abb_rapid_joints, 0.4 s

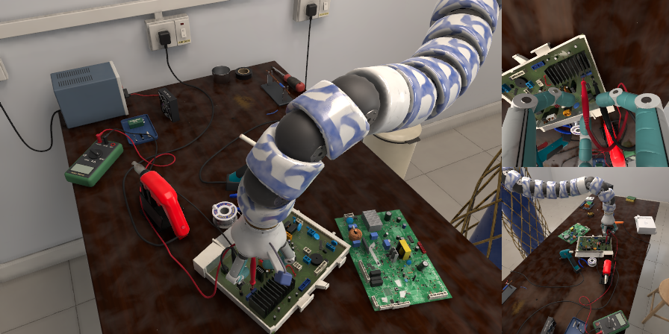R joints 23 15 -28 12 -47 -35 41, 809 -67 861, 3 -14 -99, 85 -52 10, 34, tips 0 -25 133, 21 13 133, -22 13 133. Torso joints 664. Camera 994 320 1492, -31 -67 -67, -91 42 0
MoveAbsJ [22.7,14.5,-28.2,12.4,-47.5,-34.9,40.7], vmax, fine, tool0;
g_MoveTo 34.1;
Set_thumb [0.0,-24.8,132.7];
Set_index [21.5,12.9,132.8];
Set_middle [-21.7,12.9,132.8];
Set_torso [663.8];

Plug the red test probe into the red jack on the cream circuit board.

g_MoveTo 19.4;
Set_thumb [0.0,-17.9,132.7];
Set_index [14.0,8.0,132.9];
Set_middle [-14.2,8.1,132.9];
